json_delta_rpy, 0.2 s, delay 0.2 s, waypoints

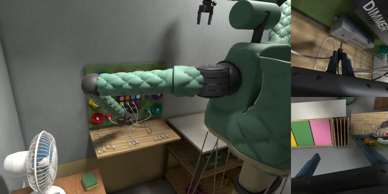R 659 -337 884, 0 0 -100, 0 100 0, 110. L 823 230 99, 51 -50 -70, -15 -85 50, 12. Base. Camera -402 910 906, 76 -53 -38, -56 -83 5

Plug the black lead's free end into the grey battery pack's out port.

{"right": {"position": {"x": 0.5, "y": -0.1, "z": -0.4}}, "left": {"position": {"x": 8.9, "y": -1.1, "z": 0.0}, "rotation": {"roll": 0.1, "pitch": 0.3, "yaw": 0.7}, "grip": 0.00}, "base": {"forward": -0.2, "left": -0.7, "turn_left": 0.0}}
